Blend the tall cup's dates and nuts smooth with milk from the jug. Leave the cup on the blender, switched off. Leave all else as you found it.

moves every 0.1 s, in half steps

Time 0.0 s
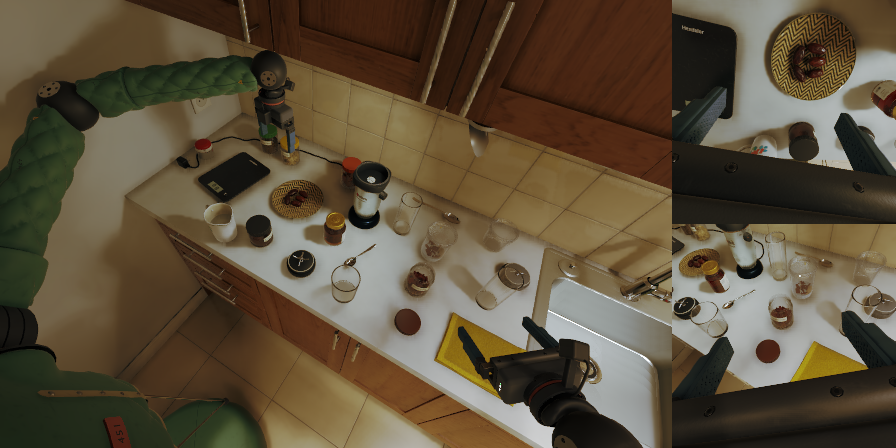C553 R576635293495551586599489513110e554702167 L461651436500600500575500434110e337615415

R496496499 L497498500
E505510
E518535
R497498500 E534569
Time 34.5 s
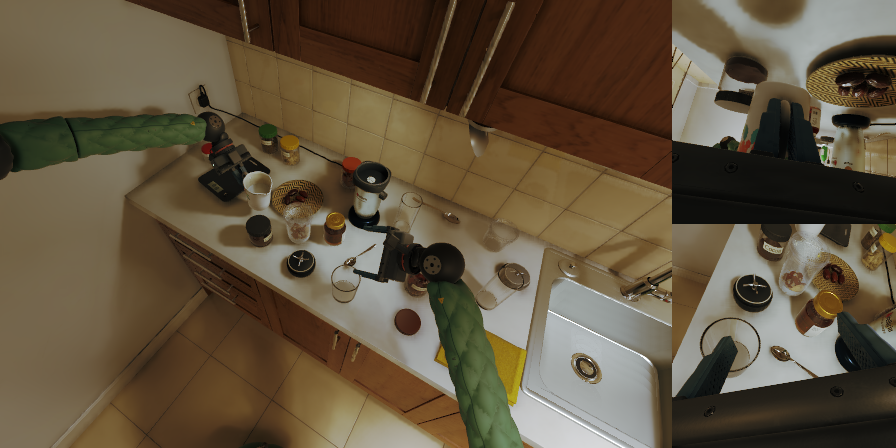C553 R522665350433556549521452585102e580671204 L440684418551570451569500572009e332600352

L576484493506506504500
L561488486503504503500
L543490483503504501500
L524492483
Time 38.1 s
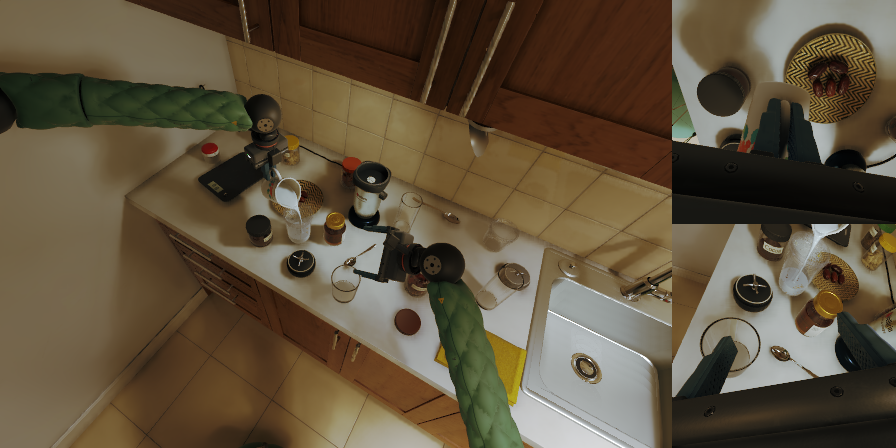C553 R522665350433556549521452585102e580671204 L457663411494600507572500570009e344579361

L504486492506500506500
L506484492506500506500
L506484492509500508500
L506484492507500508500
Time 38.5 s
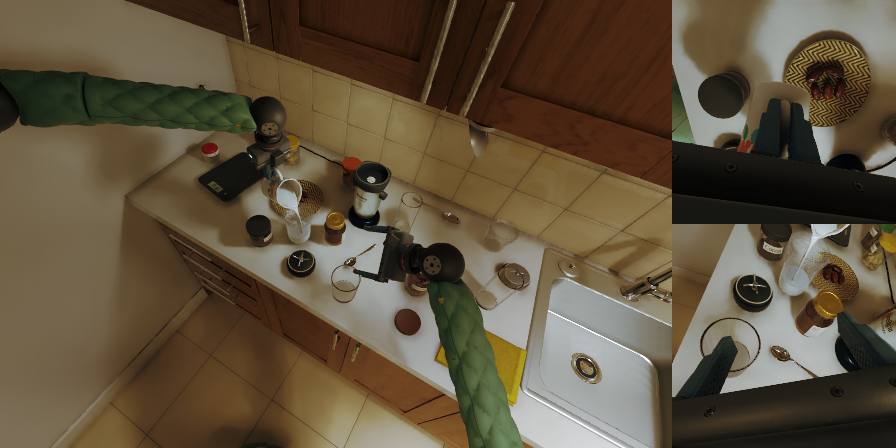C553 R522665350433556549521452585102e580671204 L457661410488599513572500570009e346578362

L504486492506500506500
L504488494504500505500
L503490495503500503500
hold
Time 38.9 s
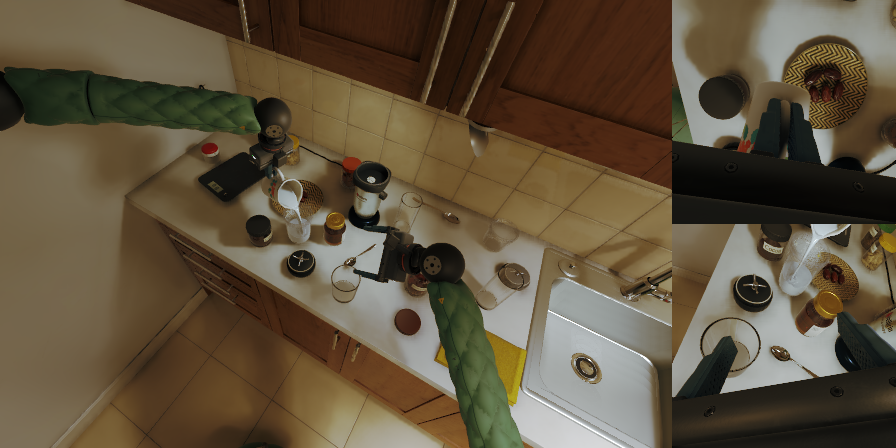C553 R522665350433556549521452585102e580671204 L458660410485598516572500570009e348577363

hold
hold
hold
L499498498497500497500
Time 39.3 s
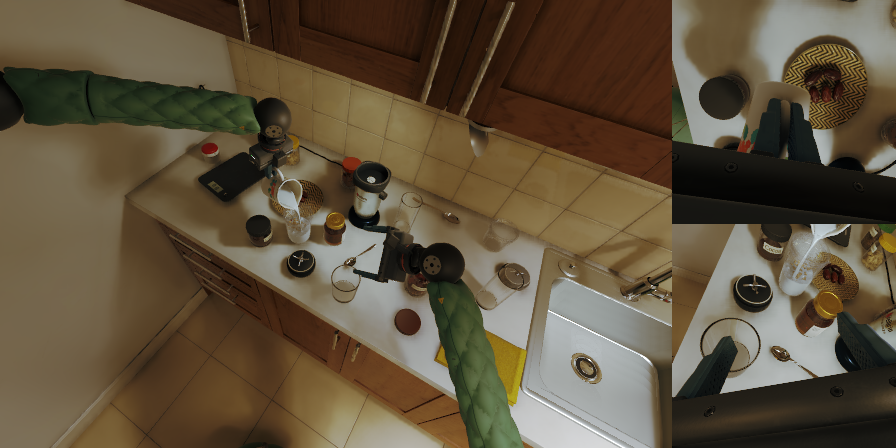C553 R522665350433556549521452585102e580671204 L458660410485598515572500570009e348577363

L496504501493500492500
L493512504484500484500
L490520508478500478500
L488522508475500475500
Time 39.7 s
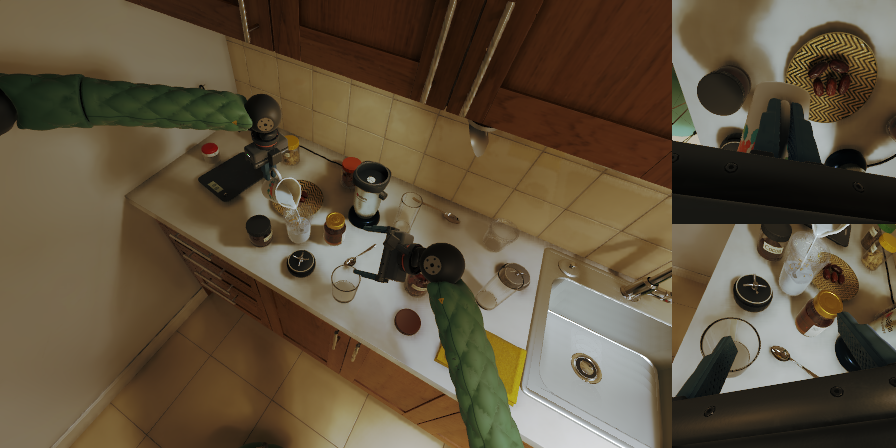C553 R522665350433556549521452585102e580671204 L456664411497600503572500570009e344580361

L489524506474500473500
L493524504474500473500
L495526504474500473500
L497524503474500473500
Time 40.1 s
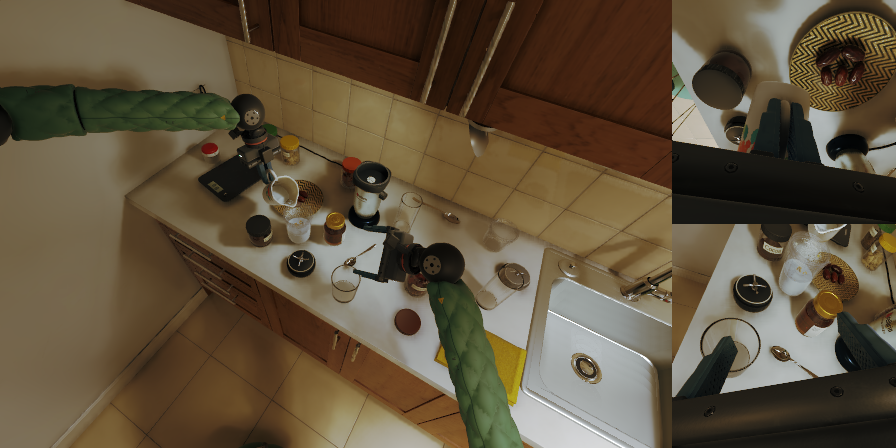C553 R522665350433556549521452585102e580671204 L455671413517597483572500570009e339585359

L496524501472500474500
L494526502472500474500e513534500
L492524503474500473500
L485514505480496477500
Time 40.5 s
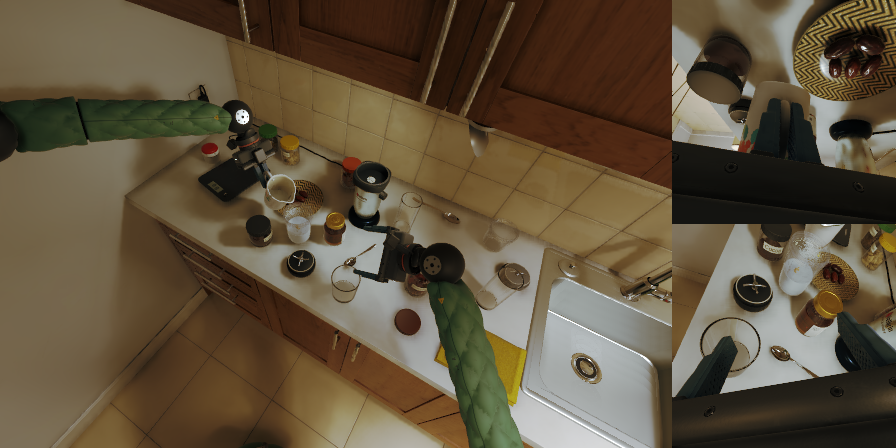C553 R522665351433556549521452585102e580671204 L453677414535587465571500570009e338591357

L475504506483492482500
L454502509487484485500
L431508508489478487500
L415512505489482487500
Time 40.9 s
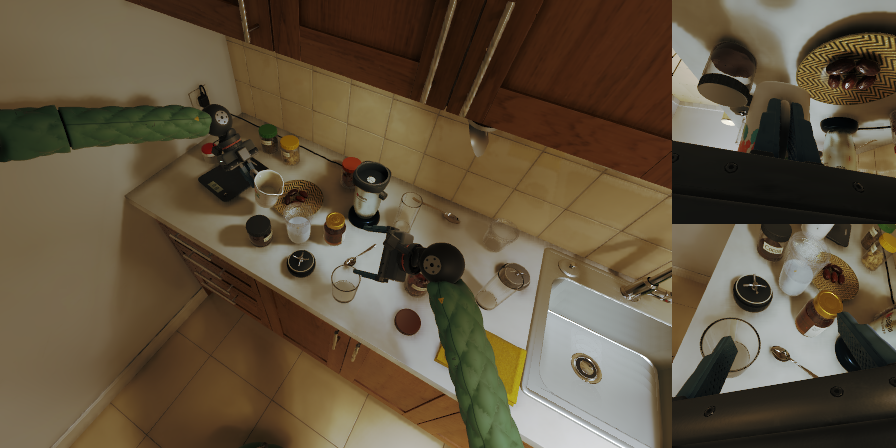C553 R522665350433556549521452585102e580671204 L442679417548579462562499578009e330594353

L408516495487490485500
L411516479487504485500
L412520464487514485500
L423524448486516484500e479514482
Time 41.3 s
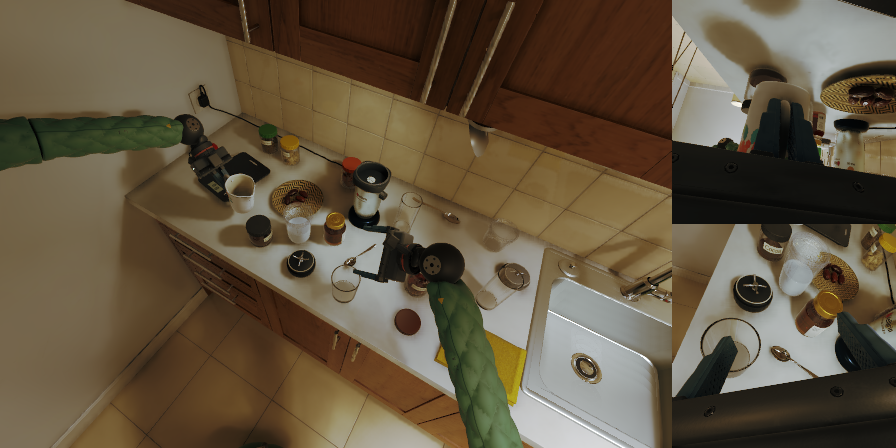C553 R522665350433556549521452585102e580671204 L423684412555569453565500576009e320596346

L432532436486512484500e479512482
L450538432489502485500
L461544433489496487500
L475544449490494491500
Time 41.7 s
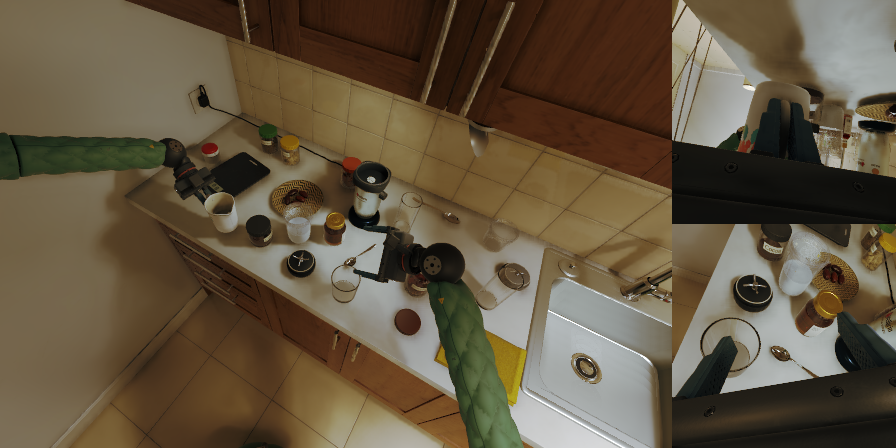C553 R522665350433556549521452585102e580672204 L412694399561559447566499575009e312597340

L485540469494496494500
L497532484
L502524493
L501514497
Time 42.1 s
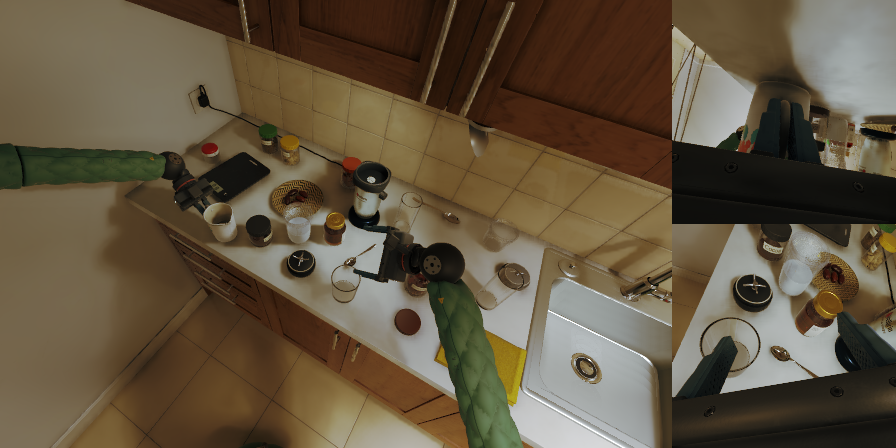C553 R522665351433556549521452585102e580672204 L411701396563557447565500576009e312601339

L499504496
hold
hold
hold
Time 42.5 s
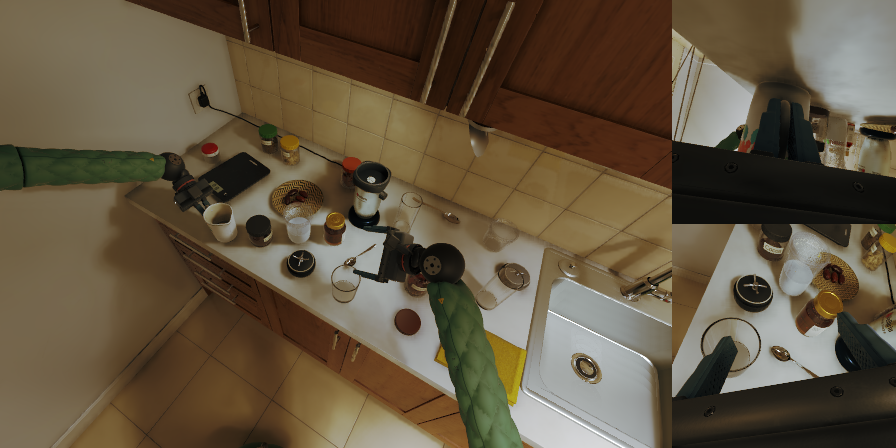C553 R522665350433556549521452585102e580672204 L411701396563557447565500576009e312601339

hold
L501496497500500500500
hold
hold
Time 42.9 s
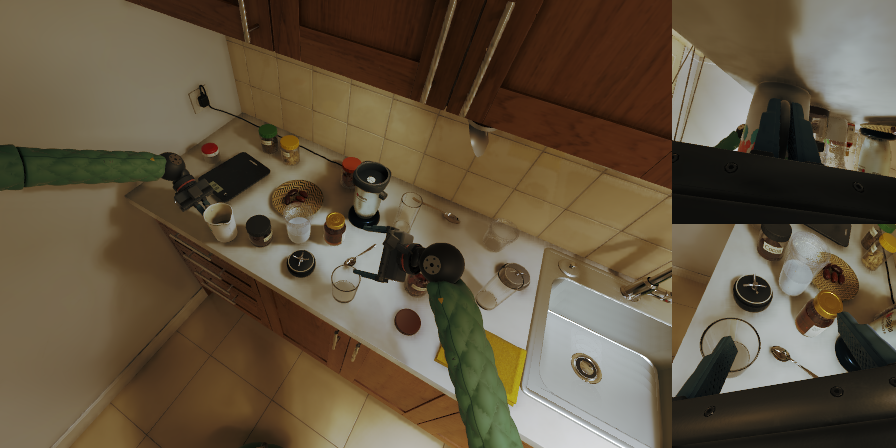C553 R522665351433556549521452585102e580672204 L411701396563556447565500576009e312601339

hold
L501494497500500500500
hold
hold
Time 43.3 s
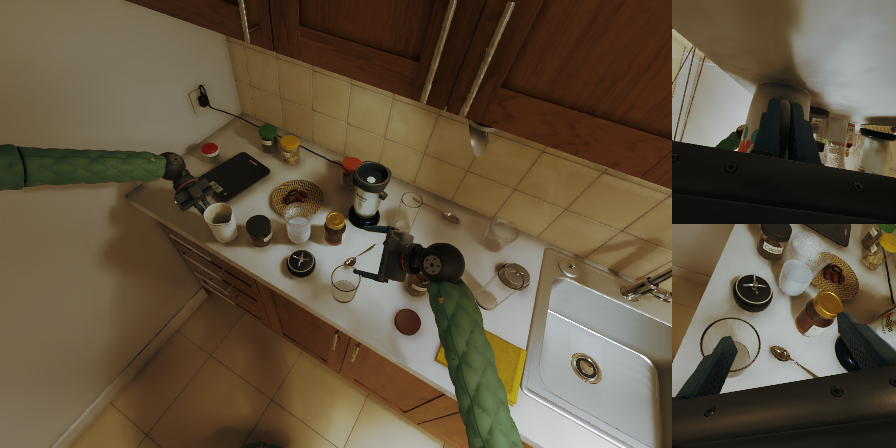C553 R522665351433556549521452585102e580672204 L411701396563557447565500576009e312601339

hold
L501496496500500500540
L501496496500500500540
L501496496499500498540
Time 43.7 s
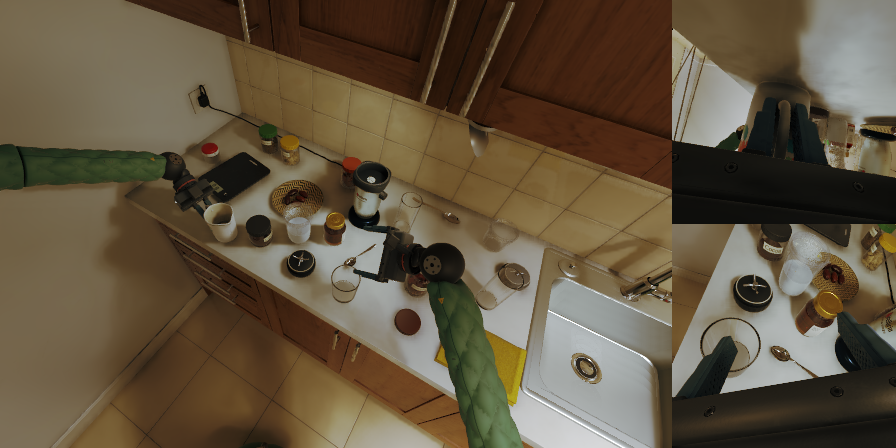C553 R522665350433556549521452585102e580672204 L411701396563557447565500576029e312601339

L501496496499500498540
L499496498500500500540
L499496498500500500540
L501496497500500500540
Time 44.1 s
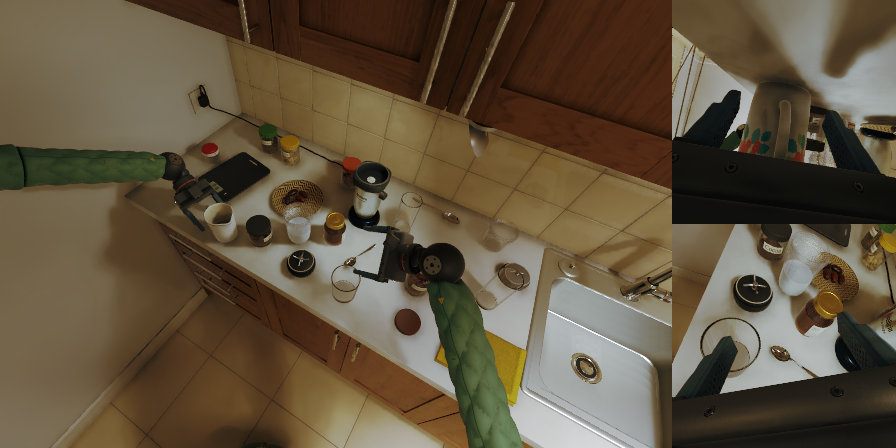C553 R522665350433556549521452585102e580672204 L411701396563556446565500576094e312601339

L501496497500500500526
hold
hold
L499496496
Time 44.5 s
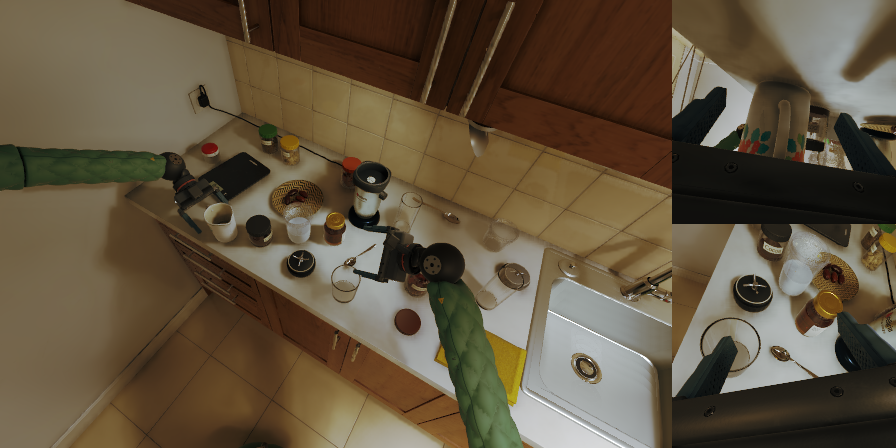C553 R522665350433556549521452585102e580672204 L411701396563556446565500576110e312601339

L496496499503500501500
L489494504
L481482513
L477466518498498501500
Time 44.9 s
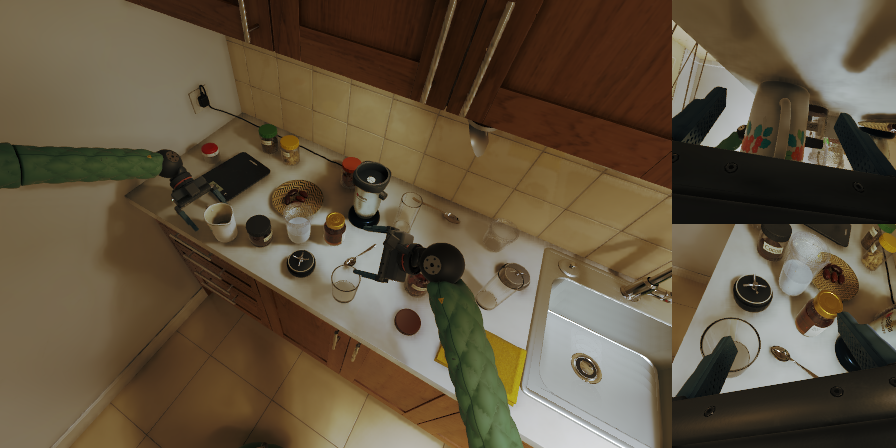C553 R522665350433556549521452585102e580672204 L408699398563557447565500576110e312600338

L484440516491492499500
L502422506484484495500
L531412485477476493500
L557412468474470492500
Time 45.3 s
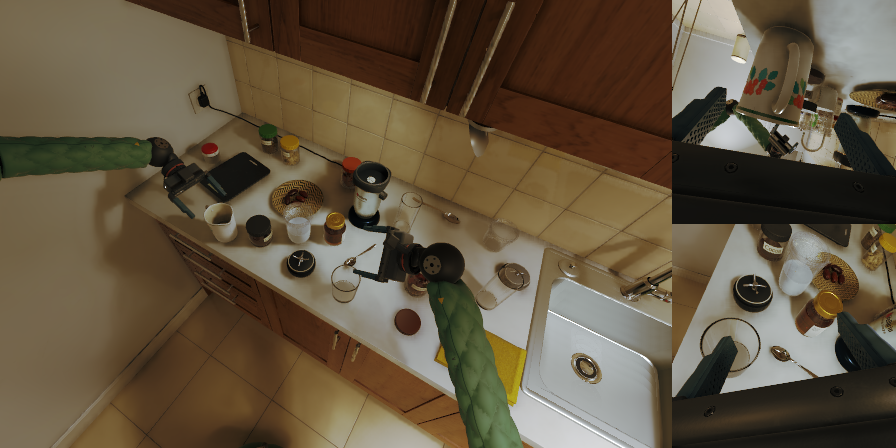C553 R522665350433556549521452585102e580672204 L411683398572548449554508584110e307596336

L574422458477468489500
L582434455484466489500
L587452452492464490500e483486487
L588470449501460491500e485488488
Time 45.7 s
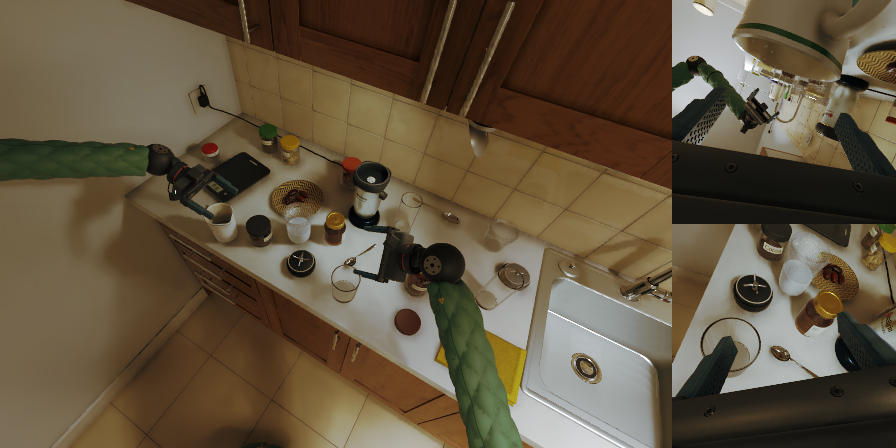C553 R522665350433556549521452585102e580672204 L429671389586538465532514594110e301591331

L594488447509458495500
L592504446515456499500
L590516447518454504500
L581524447520452508500
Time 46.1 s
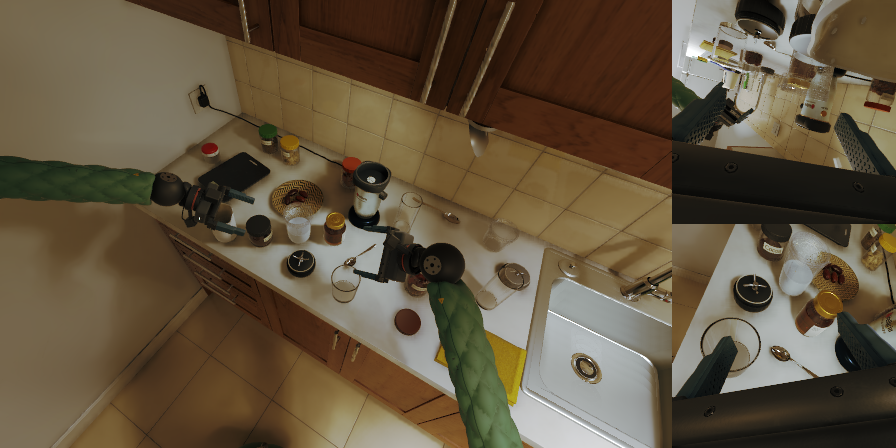C553 R522665350433556549521452585102e580671204 L448673379591540499500504600110e298590328

L578530444516448509500
L570534445512448511500
L562538445506446513500e552554535
L555540445502444512500
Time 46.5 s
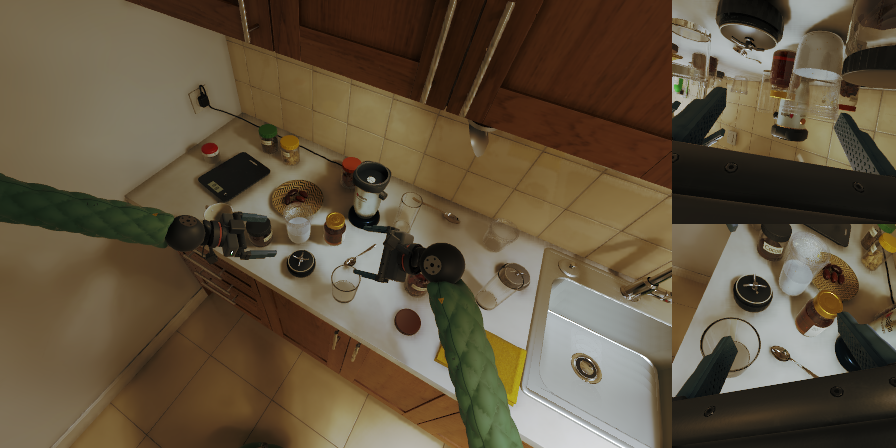C553 R522665350433556549521452585102e580671204 L462681368581547536461495592110e304598332

L547546444498442511500
L542542448496442508500
L535544448493442504500
L532544451491444503500
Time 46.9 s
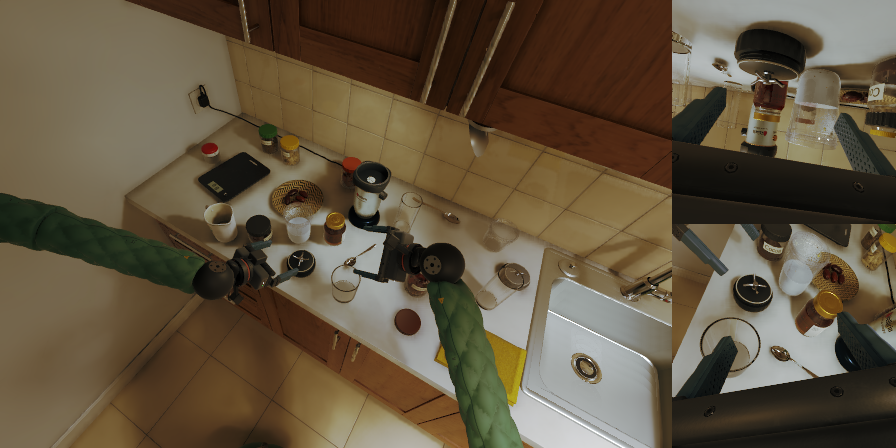C553 R522665350433556549521452585102e580672204 L470691357557552563427497568110e319618337

L530542458490448501500
L529540467492454501500
L520530483496470501500
L510516499
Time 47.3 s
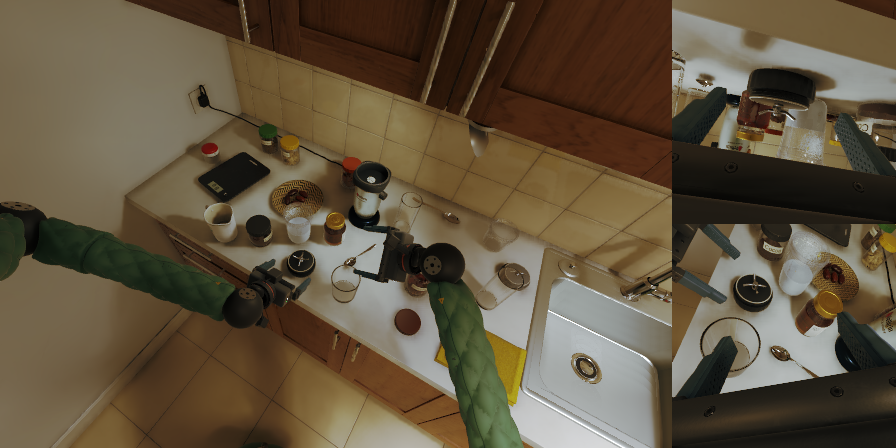C553 R522665350433556549521452585102e580672205 L476698352538556574411499546110e335637337

L504502505500496500500e515502508
hold
hold
hold
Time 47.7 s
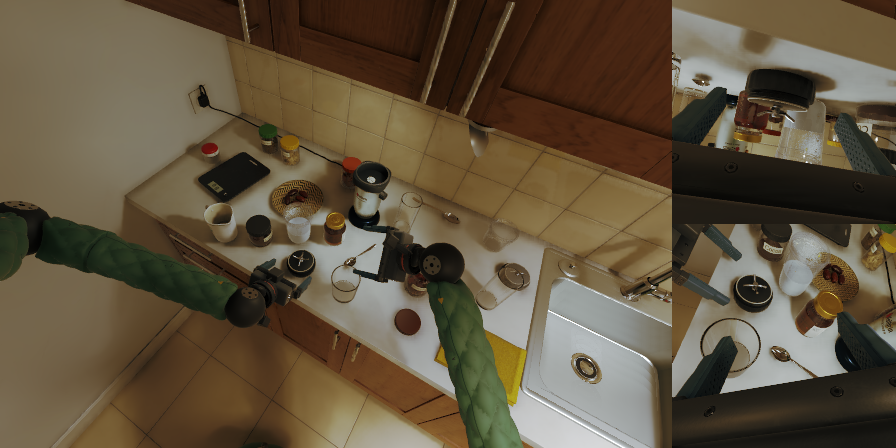C553 R522665350433556549521452585102e580672205 L476699353537556574411499546110e336637338

L501498497
hold
L501498497
L501500497
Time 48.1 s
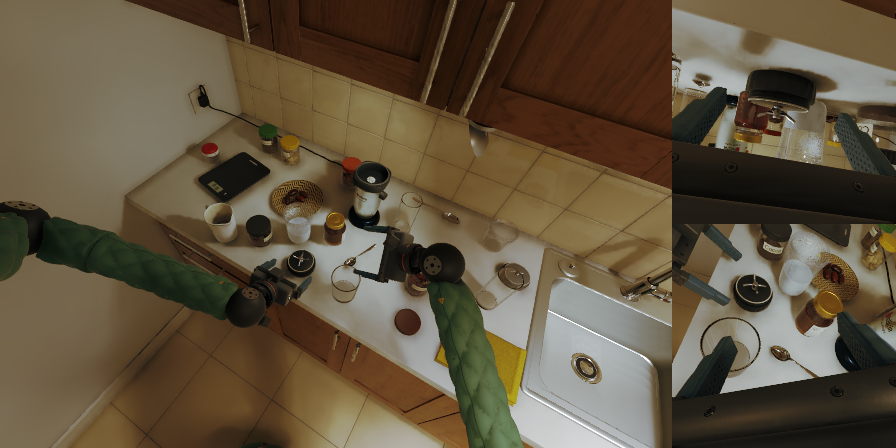C553 R522665350433556549521452585102e580672204 L476699353537556574411499546110e336637338

hold
hold
L501496497
hold
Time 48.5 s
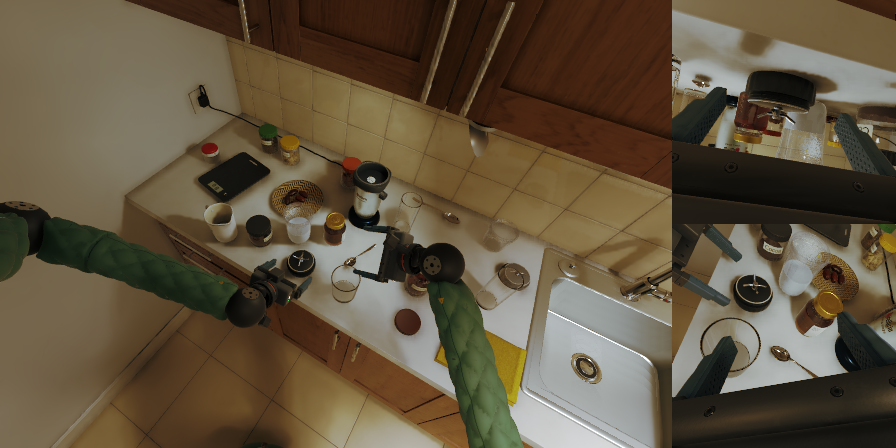C553 R522665350433556549521452585102e580672205 L476699353537556574411499546110e336637338

L504498501
L509500508
L516504522
L525512536
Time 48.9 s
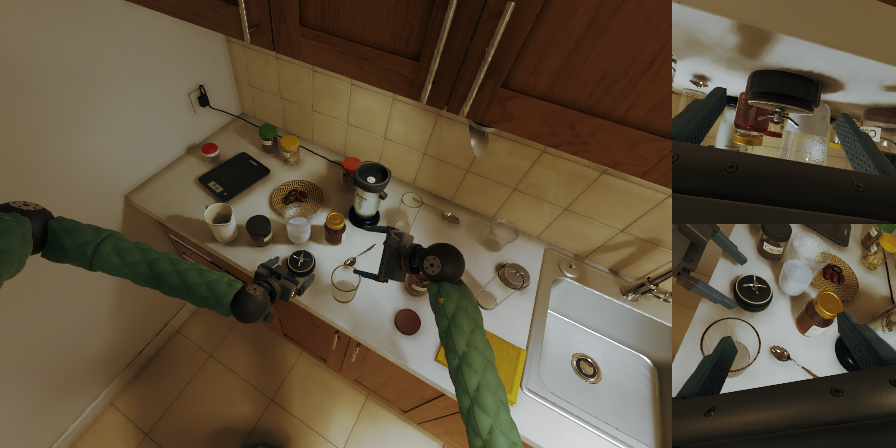C553 R522665350433556549521452585102e580672205 L479700356537556574411499546110e338638338

L527518542
L523520537501500497500
L515516527
L510510516
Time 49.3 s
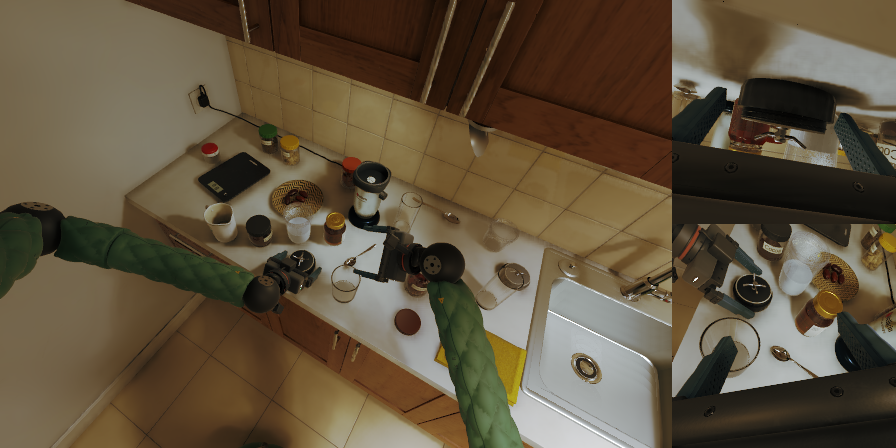C553 R522665351433556549521452585102e580672205 L483705364538555574411500545110e342639339

L504504507
hold
hold
hold
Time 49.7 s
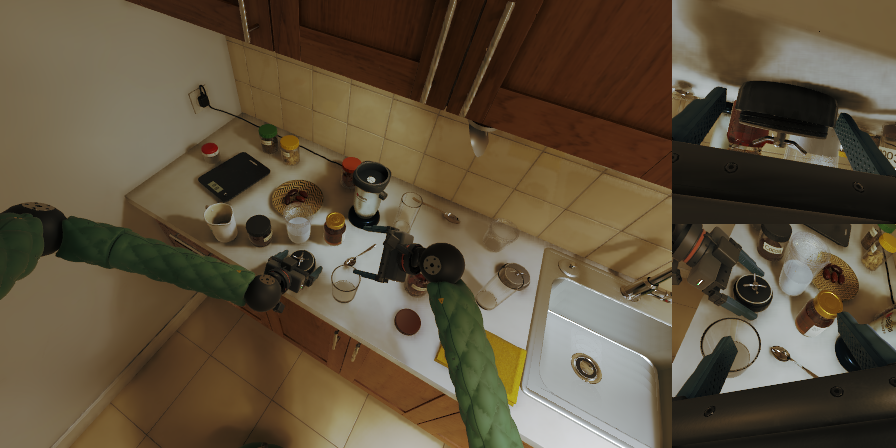C553 R522665350433556549521452585102e580672204 L483705365538555574411500546110e342640339

hold
R501498497500500500508 L501498497500500500460
L501496497500500500460
L501496497500500500460
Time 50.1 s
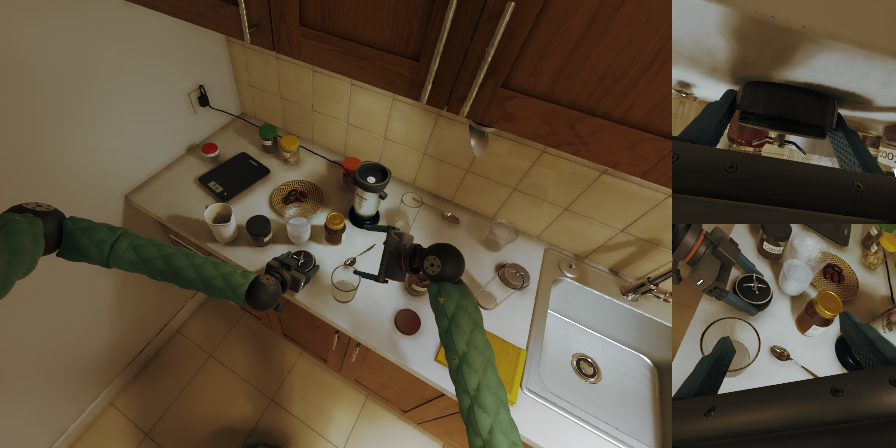C553 R522665351433556549521452585110e580672205 L483706365538556574411500546087e342640340

L499496498501500502460
R499496496 L499496496501500502490
R499492496499500504500 L501492496500500500490
R497488497502498512500 L501486497499500498490
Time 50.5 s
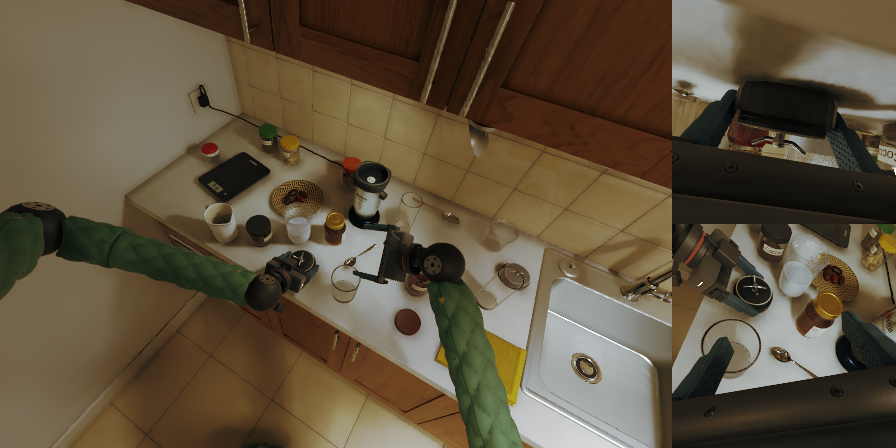C553 R522665350432555548522452585110e580672205 L483705365538556574411500545087e342640340

R495480497503498522500 L505470496500500494500
R492472496504496530500 L511454494499502485500
R494466496505494539500 L523436488499502471500
R495464497506492544500 L535422484496502457500
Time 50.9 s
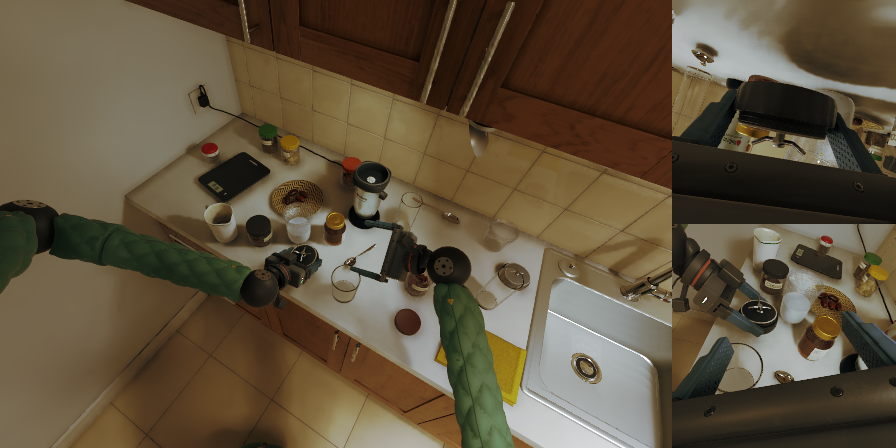C553 R520659350419535547530456585110e575676204 L487695363547550573412514546087e340638339

R496460501507490546500 L540412480491502448500e485496494
R496460501507488546500 L538406481488504445500
R497460499505488545500 L537398479488506445500
R498464494505488545500e440528529 L535396478487506448500
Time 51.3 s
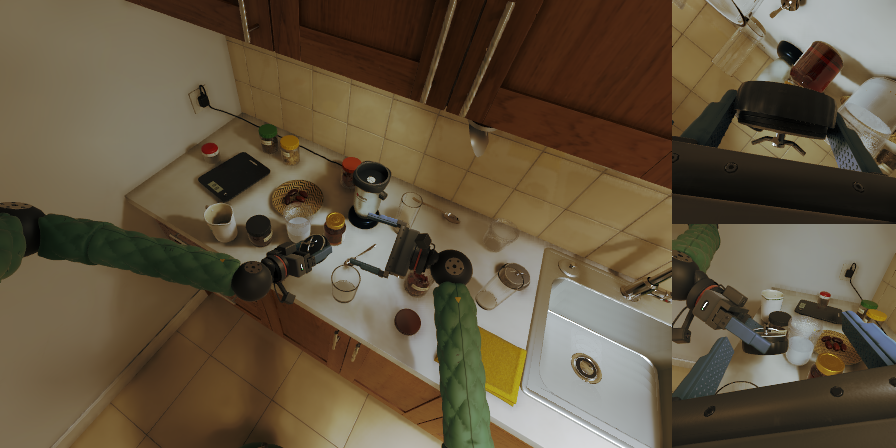C553 R520651351409505541536464586110e564682206 L495675360566534567427551545087e335637337

R498462488503486546500e438526529 L533392478484504446500
R495462485500484544500 L532392481483504444500
R491466486499486536500 L530398482484504446500
R486472490499488528500 L528402484485504448500
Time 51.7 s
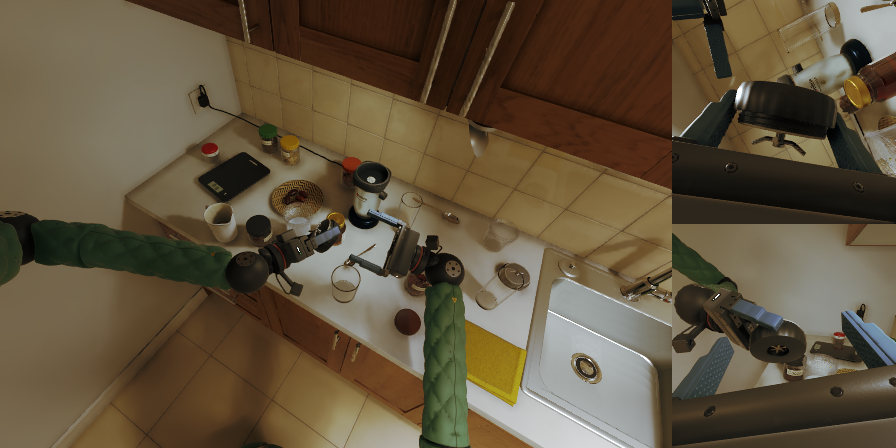C553 R518645349408477531536475590110e553687209 L501653356577514562455581538087e333640334

R485480494501494516500 L525412487485506450500e511534482
R489490499 L520428491487506456500e513534481
R496496499 L513450494492504469500
R497496499500500500500 L508468493496502482500
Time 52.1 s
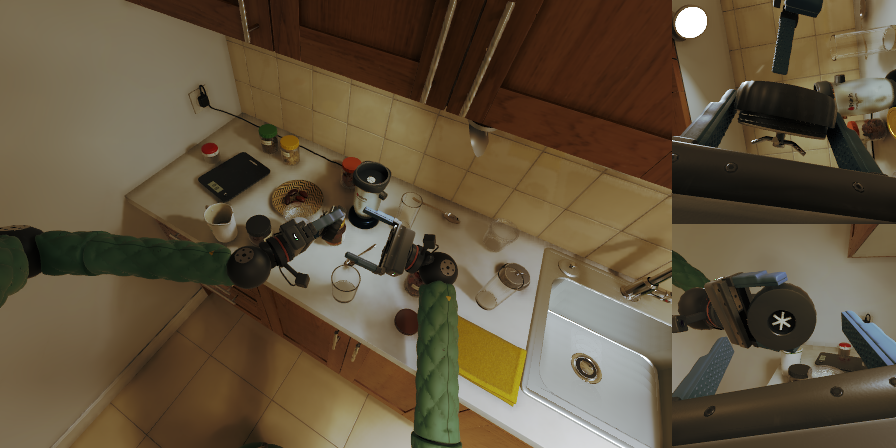C553 R516643349408472529536476590110e549688211 L505640355581497559480593532087e335647330

L503484495
L501494496499500498500
hold
hold
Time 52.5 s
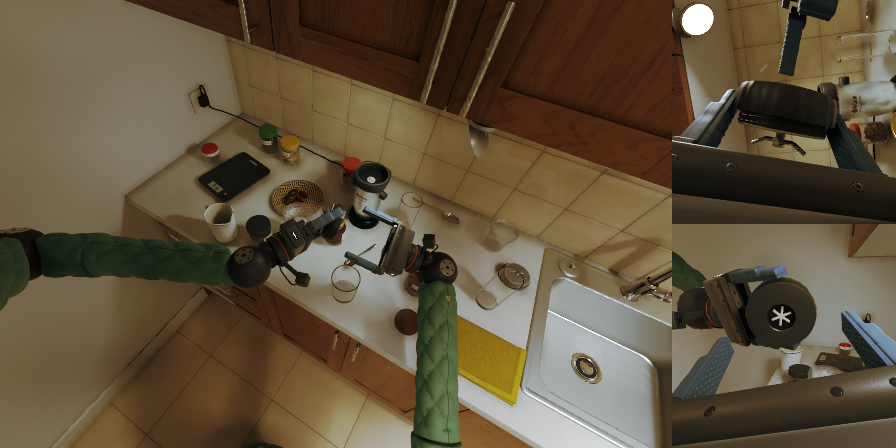C553 R516643349408472529536476590110e549688211 L505639355581496559482593531087e335648329

R492494496
R481492500
R463488504499500503500
R452484508
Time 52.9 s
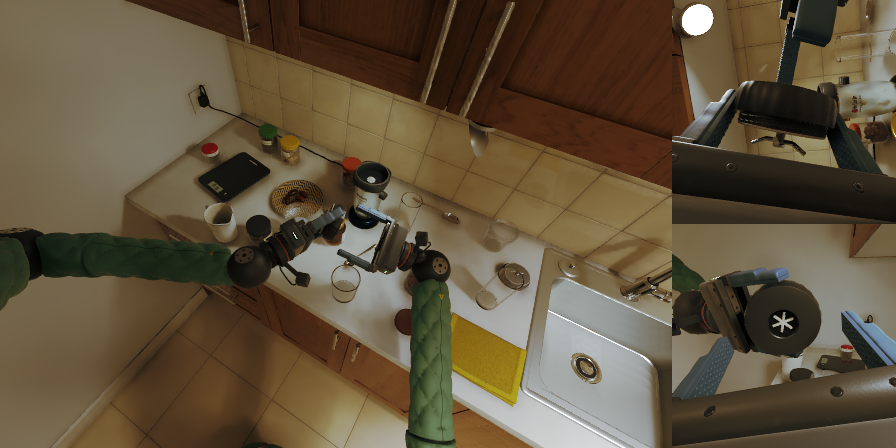C553 R510641350409472529536477590110e547689212 L505639355581496559482593531087e335648329

R453484510
R459486510
R474490505
R485492501
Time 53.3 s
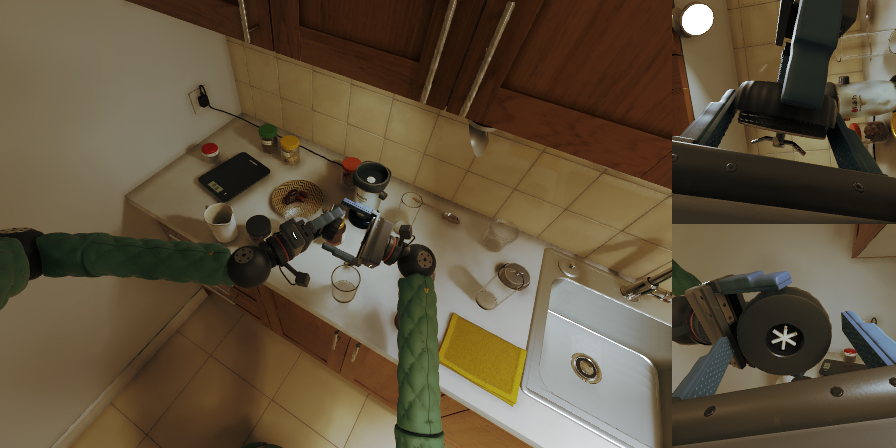C553 R503639353409472530536477590110e544689214 L505639355581496559482593531087e335648329

R493494498
hold
hold
hold
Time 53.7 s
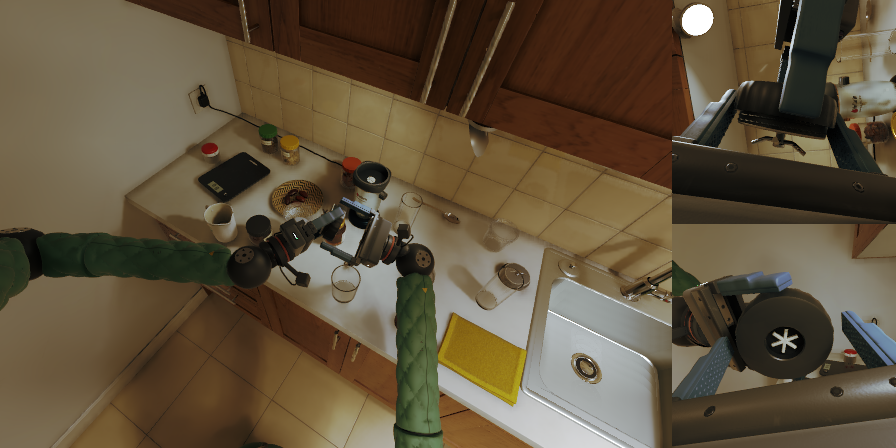C553 R502639353409472530536477590110e544689215 L505639355581496559482593531087e335648329

hold
hold
R503496495
hold
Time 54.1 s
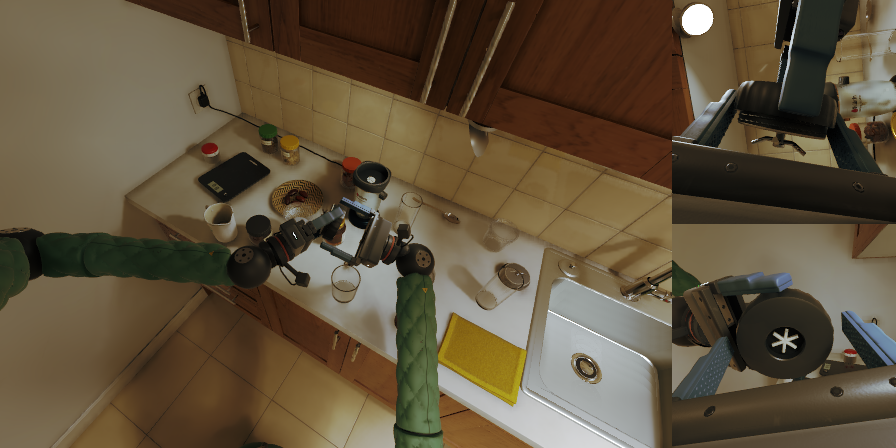C553 R502639353409472530536477590110e544689215 L505639355581496559482593531087e335648329

hold
hold
R501498497500500500460
R501498497500500500460
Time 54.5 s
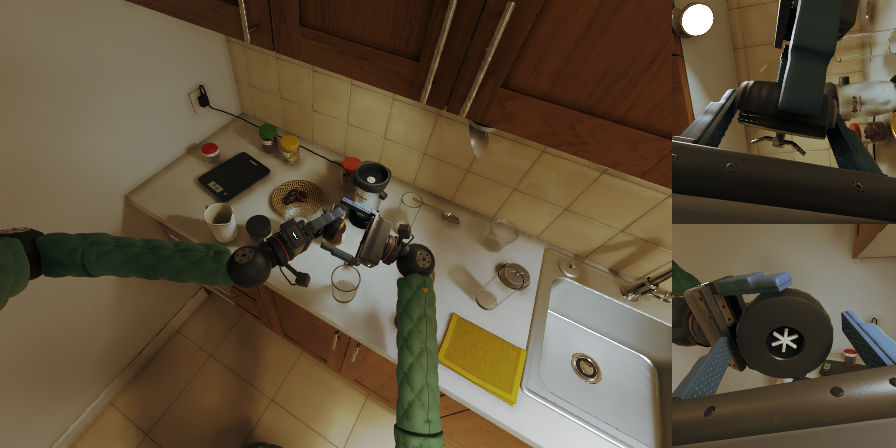C553 R502639353409472530536477590106e544689215 L505639355581496559482593531087e335648329

R501496497502500499460
R501496496502500499460
R501496496500500500490
R501496496500500500490
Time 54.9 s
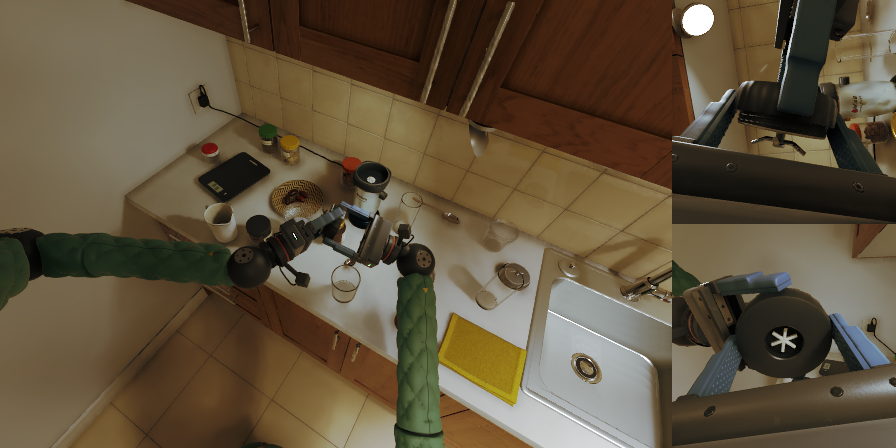C553 R502639353409472530536477590087e544689215 L505639355581496559482593531087e335648329

R501496496500500500490
hold
hold
hold
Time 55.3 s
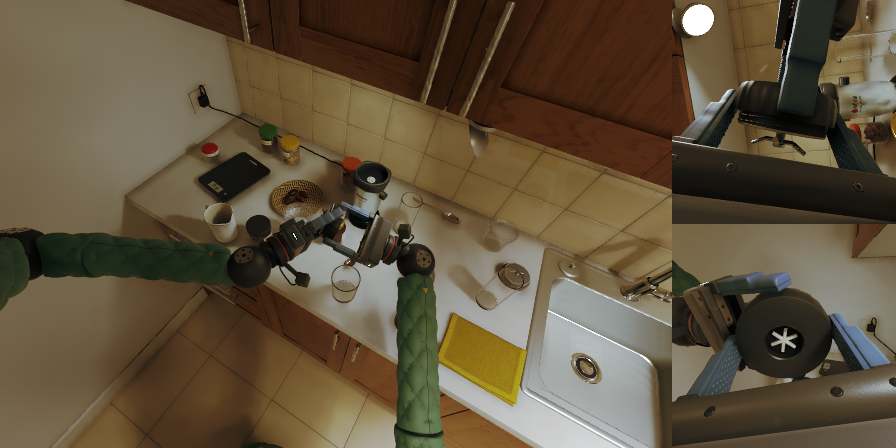C553 R502639353409472530536477590087e544689215 L505639355581496558482593531087e335648329

hold
L501498497500500500522
hold
hold
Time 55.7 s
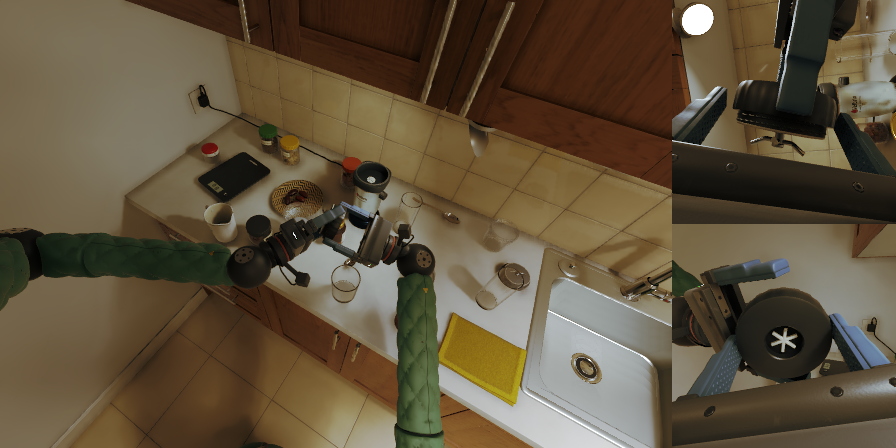C553 R502639352409472530536477590087e544689214 L505639355581496558482593531109e335648329

hold
L498496494
L495496491
L484498484
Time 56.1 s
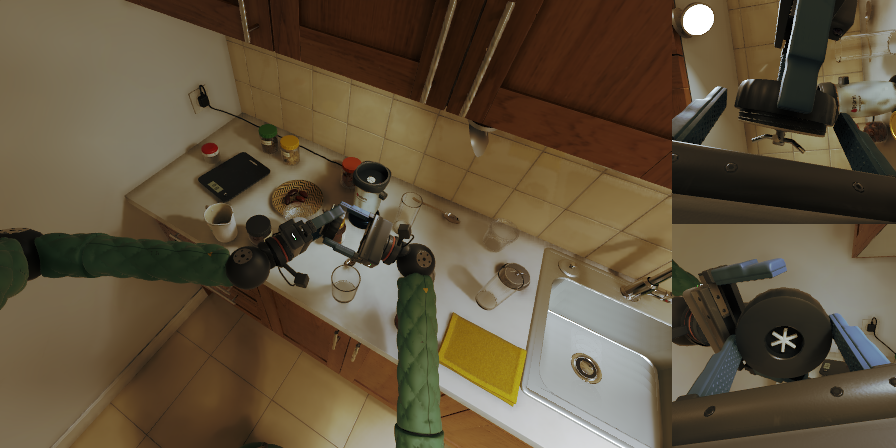C553 R502639353409472530536477590087e544689214 L504639354581496559482593531109e335648329

L471500476503498501500
L454508469508494506500
L440520465517486513500
L434534472527480523500
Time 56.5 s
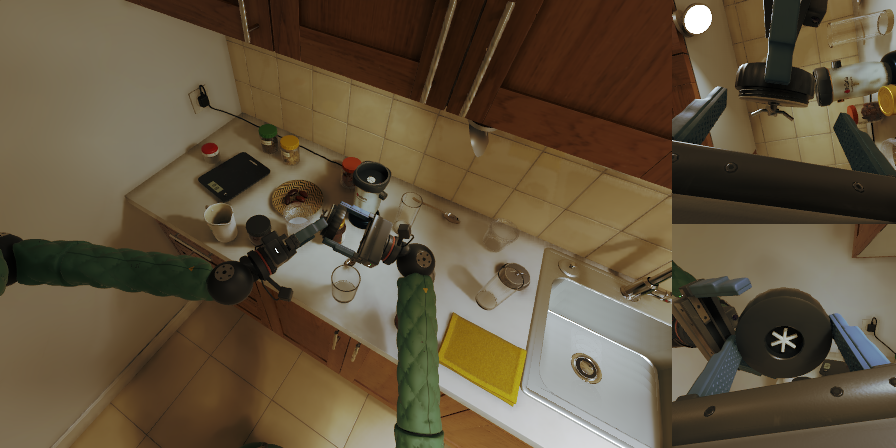C553 R502639352409472530536477590087e544689214 L493642348577496564473589538109e327647324

L436546479532474532500
L443556494531470536500e488502489
L449566505531470540500
L458576518527472544500
